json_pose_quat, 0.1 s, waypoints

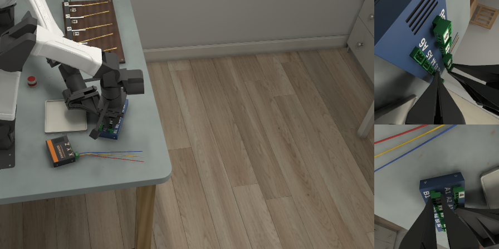R 385 -321 48, 7 25 -97, -93 35 2, 14. L 371 -257 36, 30 -83 -47, 23 -42 88, 0. Camera 279 -1362 1248, 21 63 -75, 97 -22 9
{"right": {"position": [0.385, -0.321, 0.048], "rotation": [0.099, -0.562, 0.817, 0.083], "gripper": 0.014}, "left": {"position": [0.371, -0.257, 0.036], "rotation": [0.508, 0.840, 0.178, 0.070], "gripper": 0.000}}

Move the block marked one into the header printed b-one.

{"right": {"position": [0.384, -0.321, 0.046], "rotation": [0.101, -0.564, 0.815, 0.083], "gripper": 0.004}, "left": {"position": [0.371, -0.256, 0.036], "rotation": [0.507, 0.840, 0.181, 0.070]}}
